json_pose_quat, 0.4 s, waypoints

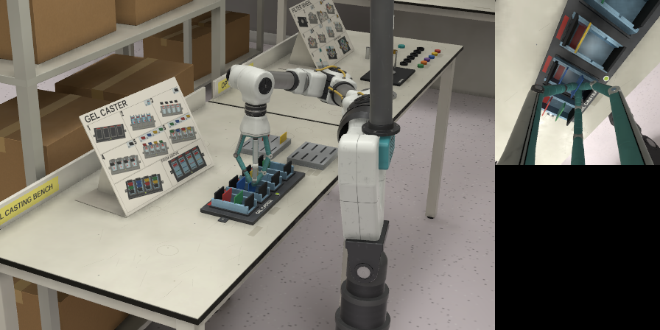R 364 -237 957, 0 5 -100, -98 20 1, 0, tips 0 -6 199, 4 4 199, -3 4 199. Base. Camera -172 1802 1953, 24 -88 -41, -96 -27 1
{"arm": {"position": [0.364, -0.237, 0.957], "rotation": [0.018, -0.633, 0.773, 0.019], "gripper": 0.000, "thumb": [0.000, -0.006, 0.199], "index": [0.004, 0.004, 0.199], "middle": [-0.003, 0.004, 0.199]}, "base": [0.000, 0.000, 0.000]}

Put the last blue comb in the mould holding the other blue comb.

{"arm": {"position": [0.365, -0.235, 0.952], "rotation": [0.006, -0.633, 0.774, 0.010], "gripper": 0.044, "thumb": [0.000, 0.022, 0.186], "index": [-0.027, -0.016, 0.180], "middle": [0.028, -0.016, 0.180]}}
